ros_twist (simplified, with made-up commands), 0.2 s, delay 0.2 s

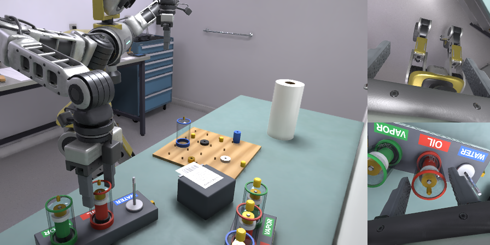R 162 -658 113, 0 0 -100, 36 93 0, 58. L 254 115 287, 0 0 -100, 0 -100 0, 110. Base. Camera 311 -1145 476, 2 92 -39, 100 0 5

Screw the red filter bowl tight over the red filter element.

right_twist: {linear: {x: 0.005, y: 0.001, z: 0.001}, angular: {x: 0.00, y: 0.00, z: 1.99}}
right_gripper: {position: 0.058}
left_twist: {linear: {x: 0.000, y: 0.000, z: 0.000}, angular: {x: 0.00, y: 0.00, z: 0.00}}
left_gripper: {position: 0.110}
cmd_vel: {linear: {x: 0.000, y: 0.000}, angular: {z: 0.00}}
